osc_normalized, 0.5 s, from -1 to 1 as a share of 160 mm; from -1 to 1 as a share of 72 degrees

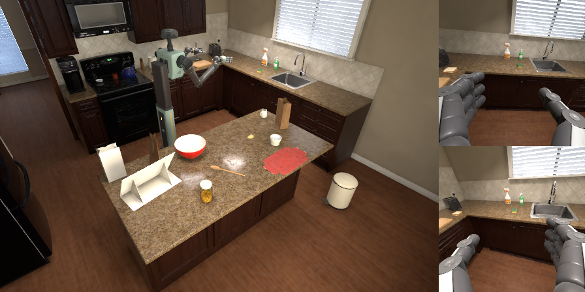R 719 -222 1344, 96 17 -22, 18 -98 0, 113, tips 0 -66 145, 23 65 147, 0 65 147, -23 65 147. L 718 217 1350, 96 -17 -21, -17 -98 1, 92, tips 0 56 145, 23 -54 147, 0 -54 147, -23 -54 147. Base. Camera -1556 -2369 2303, 57 57 -59, 71 -71 0

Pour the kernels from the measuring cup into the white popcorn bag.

[-0.003, 0.003, 0.002, 0.000, 0.000, 0.000, -0.79, 0.000, 0.000, 0.000, 0.000, 0.000, 0.000, 0.000, 0.000, 0.000, 0.000, 0.000, 0.000, -0.003, 0.003, 0.001, 0.000, 0.000, 0.000, -0.47, 0.000, 0.000, 0.000, 0.000, 0.000, 0.000, 0.000, 0.000, 0.000, 0.000, 0.000, 0.000, 0.616, 0.549, 0.250]
